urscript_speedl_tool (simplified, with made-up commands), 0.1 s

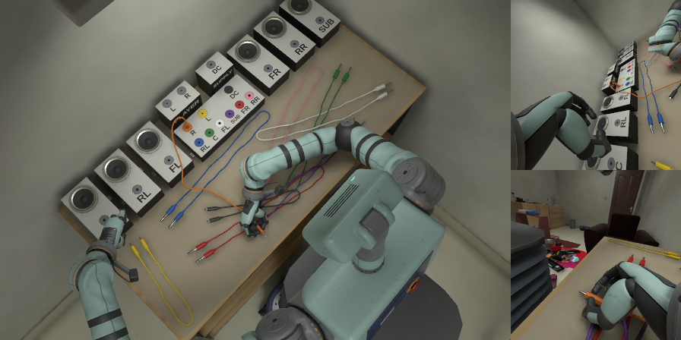R 10 1418 314, 42 79 -44, -72 -1 -70, 2, tips 15 26 92, 16 44 92, 5 37 55. L -326 1191 274, 1 97 26, -4 26 -97, 12, tips 14 -22 90, 14 -57 91, 6 -37 62. Base. Camera 1421, 0 94 34, 100 0 0

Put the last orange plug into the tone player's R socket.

right: speedl(in_tool([0.020, 0.001, -0.031, 0.00, 0.00, 0.00]), a=5)
right: rq_move(254)
right: set_thumb([0.000, 0.000, 0.000])
right: set_index([0.000, 0.000, 0.000])
right: set_middle([0.000, 0.010, -0.015])
left: speedl(in_tool([0.000, 0.000, 0.000, 0.00, 0.00, 0.00]), a=5)
left: rq_move(216)
left: set_thumb([0.000, 0.000, 0.000])
left: set_index([0.000, 0.000, 0.000])
left: set_middle([0.000, 0.000, 0.000])
set_base([0.000, 0.000, 0.00])
